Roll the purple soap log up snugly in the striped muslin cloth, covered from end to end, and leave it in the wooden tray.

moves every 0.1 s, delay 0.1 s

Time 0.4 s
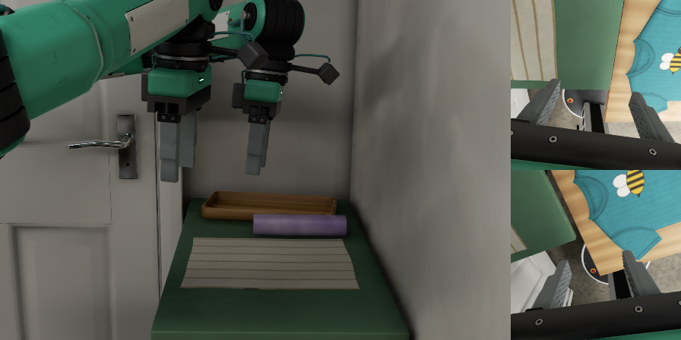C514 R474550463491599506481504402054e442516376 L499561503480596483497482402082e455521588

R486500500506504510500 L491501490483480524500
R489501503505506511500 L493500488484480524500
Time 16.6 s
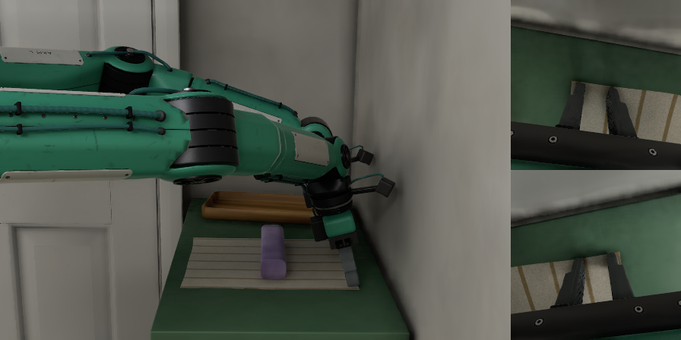C514 R542614532526597500498500400026e480537455 L543616578526597499498500400026e439534575

hold
R499501500500500500490 L499501497501500500490
R499501501500500500490 L499501495501500500490
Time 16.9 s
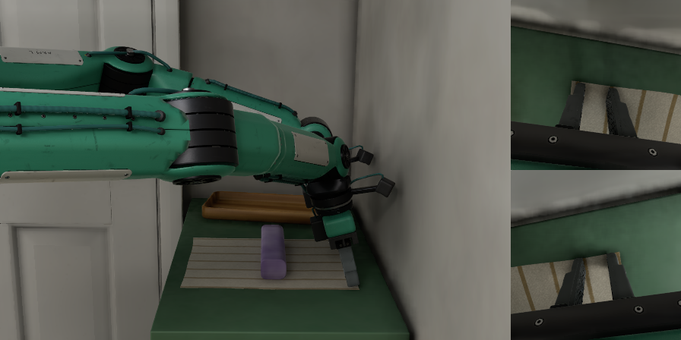C514 R542614532526597500498500400026e480538455 L543616578526597499498500400024e439534575

R499501502500500500490 L498501495500500500493
R499501503500500500492 L499501494500500500492
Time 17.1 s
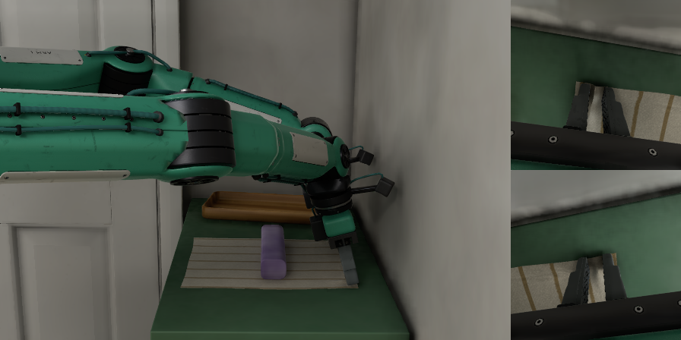C514 R542614533526597500498500400014e479538457 L543616576526597499498500400009e439533575

R498501503500500500493 L499501495
R498501502 L499501495500500500495
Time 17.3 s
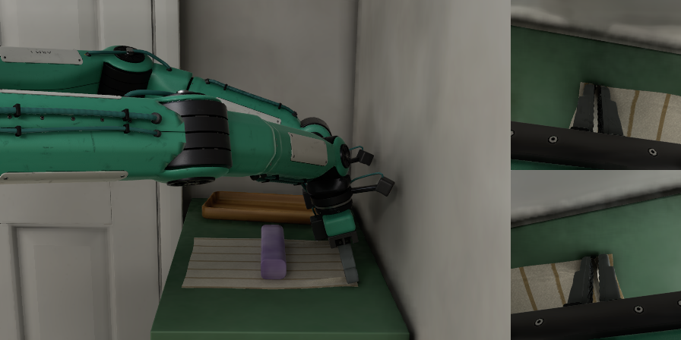C514 R542614534526597499498500400005e478539458 L543616576526597499498500400006e439533575

R499501500500500500495 L499501496
hold
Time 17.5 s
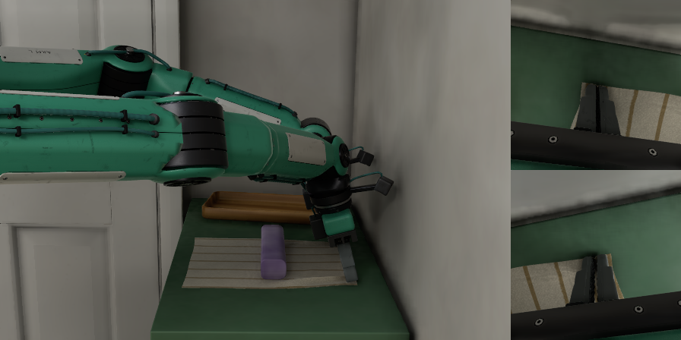C514 R542614535526597499498500400002e477539459 L543616575526597499498500400002e439533575

hold
hold
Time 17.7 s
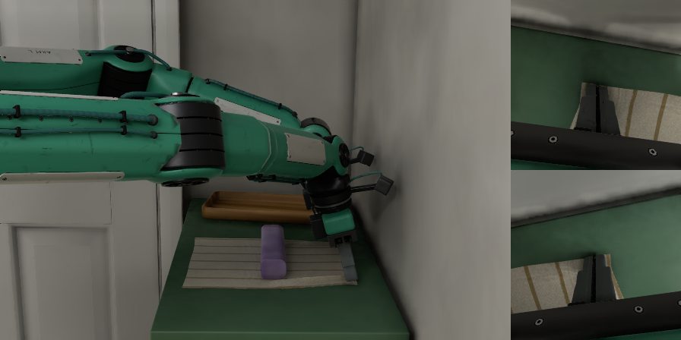C514 R542614535526597499498500400002e477540460 L543616575526597499498500400002e439533575

R492486499501500499500 L492486498500500499500e495485508
R484471499501500498500 L484471498500500498500
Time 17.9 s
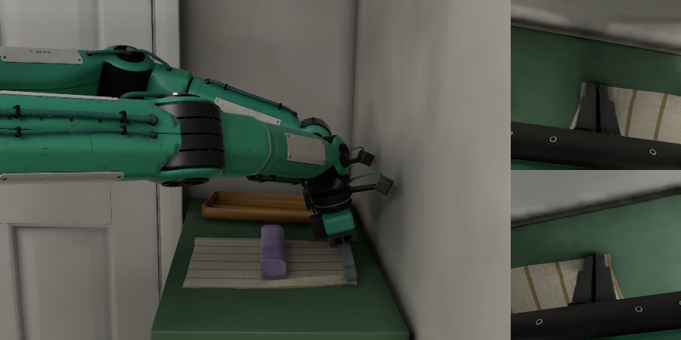C514 R541613535527596499498500400002e479537457 L542615575527596499498500400002e438530577

R478461498500500497500 L477461499500500497500
R472461499500500497500 L471462498500500497500
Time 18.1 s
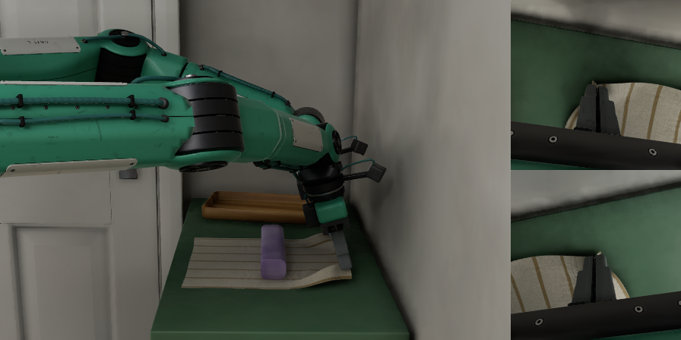C514 R535603535530595499498500400002e482529452 L536605575530596500498500400002e433522584

R467466499500500497500 L466466499500500497500
R462472499500500497500 L462472499499500497500e469473526
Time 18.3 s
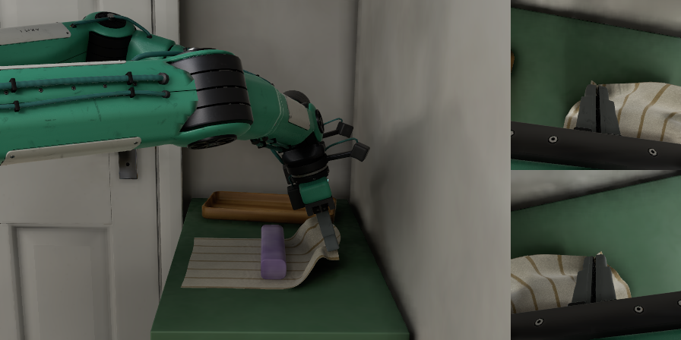C514 R530597535532595499498500400002e484522449 L531599575532595500498501400002e426515591

R458481500500500497500 L458481499499500497500
R455489500500500498500 L455490499500500497500
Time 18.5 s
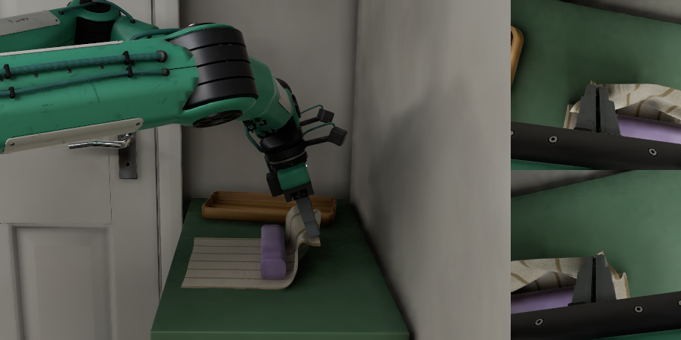C514 R518593535535594500498500400002e485516446 L519594575535594500498500400002e417509597

R455500500500500498500e497488503 L455501500500500498500e463503526
R458509500500500498500 L458510500500500498500
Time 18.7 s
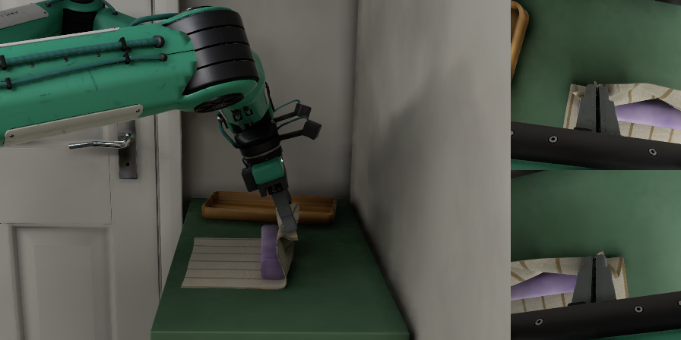C514 R511593535536593500498500400002e484512446 L512594575536593500498500400002e409508603

R465518500 L465519500
R473523499500500499500 L473523499e483516512
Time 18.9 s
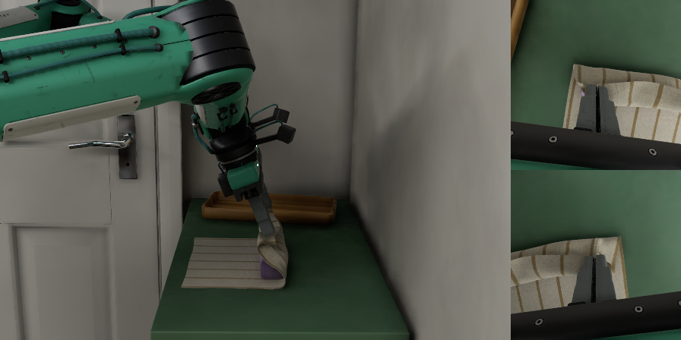C514 R503596536537593499498500400002e483512448 L504599576537593500498500400002e403510607

R482527498 L482526498500500500500e490524509
R490527499 L490526499
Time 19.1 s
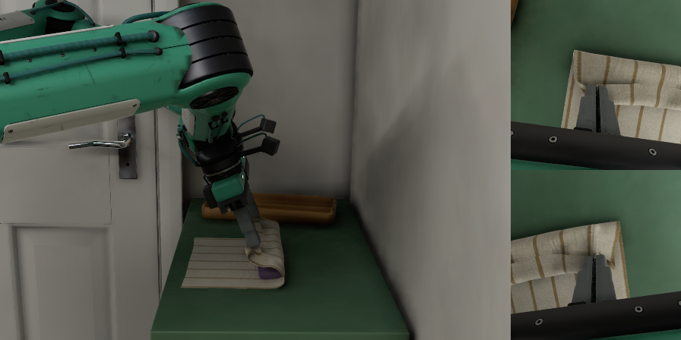C514 R499603535538592499498500400002e483515450 L500604575537593500498500400002e400515609

R499523499 L499523499
R508518498 L508519499
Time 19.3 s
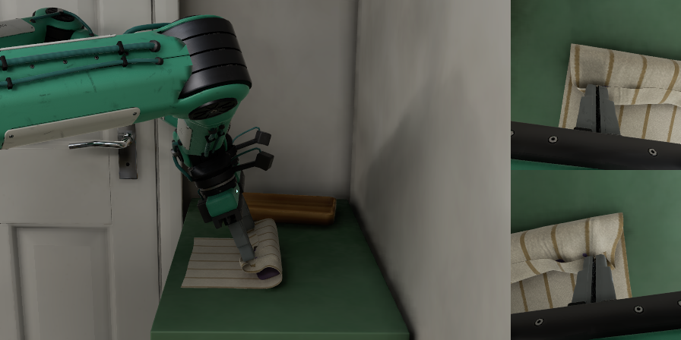C514 R498608536538593499498500400002e483518451 L499610576538593499498500400002e400518609

R517511498 L517511498
R525505498 L525504498
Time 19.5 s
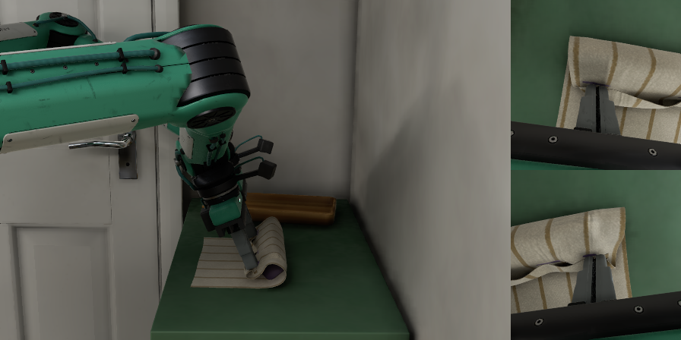C514 R502611536538593499499500400002e483521451 L503613575537593499498500400002e404520607

R528500498 L527499499
R524498497500500500520 L524498499500500500520e521502487
